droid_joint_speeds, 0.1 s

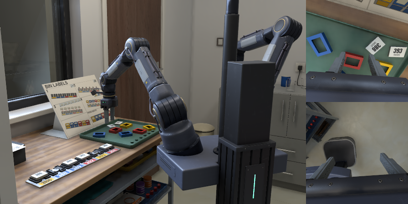R joints -14 -4 -15 111 -22 74 6, 337 -290 223, 0 0 -100, 0 -100 0, 110. L joints -6 45 -31 75 3 59 34, 555 338 64, 0 0 -100, 78 -63 0, 55. Torso joints 489. Base. Camera -1039 677 523, 92 -34 -22, -34 -94 0

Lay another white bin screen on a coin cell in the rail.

[0.00, 0.00, 0.00, 0.00, 0.00, 0.00, 0.00, 0.00, -0.05, 0.66, 0.08, -1.12, 0.12, 0.62, 0.45, 0.50, 0.000, 0.000, 0.000, 0.00]
